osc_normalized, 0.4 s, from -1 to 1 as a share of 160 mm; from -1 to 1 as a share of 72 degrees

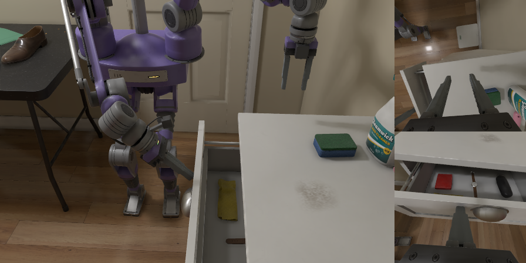R 581 247 159, 0 70 -71, 100 0 0, 0. L 356 536 315, 0 0 -100, 5 100 0, 45. Camera 1269 314 797, -81 -5 -58, -6 100 -1

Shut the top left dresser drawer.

[-0.004, 0.520, -0.001, 0.000, 0.000, 0.000, 1.00, 0.000, 0.000, 0.000, 0.000, 0.000, 0.000, -0.12]
